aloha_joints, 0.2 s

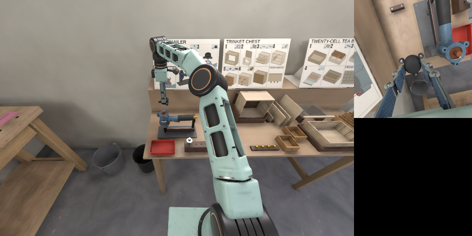R joints -4 57 47 43 -38 91 -58, 643 227 1028, -1 -1 -100, -100 -4 1, 43. Torso joints 332. Base. Camera 2 136 1472, 72 1 -70, 2 -100 0
[-0.077, 1.002, 0.817, 0.750, -0.663, 1.580, -1.010, 0.31, 0.332, 0.000, 0.000, 0.000]

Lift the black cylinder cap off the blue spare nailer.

[-0.035, 1.033, 0.811, 0.890, -0.682, 1.437, -0.966, 0.24, 0.332, 0.000, 0.000, 0.000]
